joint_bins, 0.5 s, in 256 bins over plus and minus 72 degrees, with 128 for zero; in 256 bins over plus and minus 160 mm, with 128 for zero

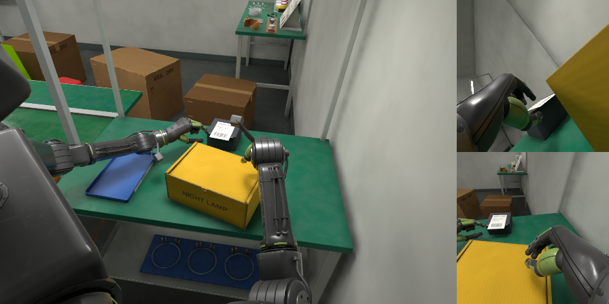R joints 52 5 -47 84 37 -64 53, 573 111 184, -4 57 -82, 98 16 7, 3, tips 15 38 124, 23 56 126, 6 56 125, -10 40 66, -21 39 60. L joints 23 45 -27 60 6 31 44, 632 390 87, 81 -26 -52, -50 16 -85, 14, tips 15 -26 124, 16 -67 125, 6 -43 75, -10 -40 66, -21 -39 59. Torso joints 443. Base. Camera 77 -323 716, 55 57 -62, 74 -67 4

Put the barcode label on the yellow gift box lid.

128 128 128 128 128 128 128 8 128 128 128 128 128 128 128 128 128 128 128 128 128 128 128 141 117 124 105 124 139 126 38 128 128 128 128 128 128 128 128 128 128 128 128 128 128 128 128 128 128 128
